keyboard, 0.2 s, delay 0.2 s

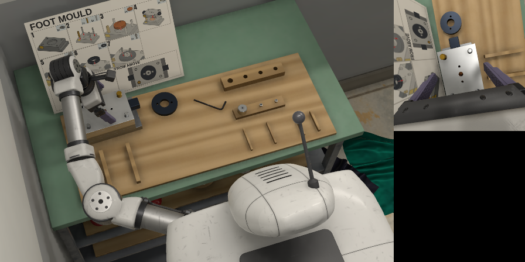R -254 1554 944, 33 93 13, 35 1 -94, 110. Base. Camera 1684, 0 88 48, 100 -1 0

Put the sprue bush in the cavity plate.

> d46 f3 w5 i2 q8 l2 x56
